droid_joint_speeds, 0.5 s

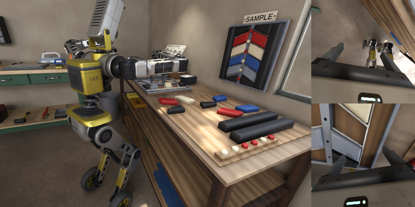R joints 93 32 -84 101 -88 99 72, 434 -112 79, 1 -5 -100, -6 -100 5, 110. L joints 146 75 -122 128 -66 100 -129, 302 296 158, 0 0 -100, 0 -100 0, 110. Torso joints 333. Base. Camera -452 -774 364, 73 56 -39, 61 -79 3

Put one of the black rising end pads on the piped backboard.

[-0.06, 0.81, 0.10, 0.69, 0.06, 0.01, -0.71, 0.00, 0.00, 0.00, 0.00, 0.00, 0.00, 0.00, 0.00, 0.00, 0.000, 0.000, 0.000, 0.000]
